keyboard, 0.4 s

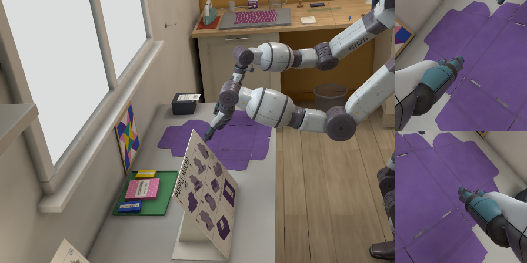R 97 1041 2113, 33 94 6, -93 34 -17, 35, tips 73 128 92, 37 177 119, 6 190 126. L 23 1039 1755, 28 94 -19, 78 -34 -52, 35, tips 72 -128 92, 38 -177 120, 6 -190 126. Base. Camera 1941, -6 48 87, 99 11 0

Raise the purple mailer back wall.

R> f30 L> f30 w1
